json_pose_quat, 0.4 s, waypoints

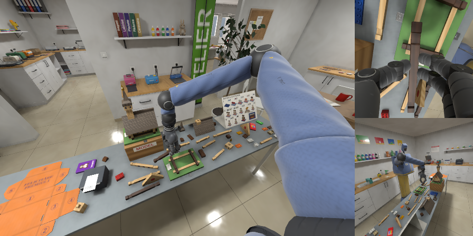R 621 -92 150, -4 -1 -100, -92 -39 4, 10, tips 0 -16 176, 15 16 178, -15 16 178. Base. Camera 141 -23 777, 77 -18 -61, -23 -97 0
{"arm": {"position": [0.621, -0.092, 0.150], "rotation": [0.017, 0.834, -0.552, -0.013], "gripper": 0.010, "thumb": [0.000, -0.016, 0.176], "index": [0.015, 0.016, 0.178], "middle": [-0.015, 0.016, 0.178]}, "base": [0.000, 0.000, 0.000]}

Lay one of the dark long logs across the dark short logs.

{"arm": {"position": [0.641, -0.170, 0.099], "rotation": [0.014, 0.781, -0.625, -0.013], "gripper": 0.000, "thumb": [0.000, 0.009, 0.164], "index": [0.015, -0.005, 0.168], "middle": [-0.015, -0.005, 0.168]}, "base": [0.000, 0.000, 0.001]}
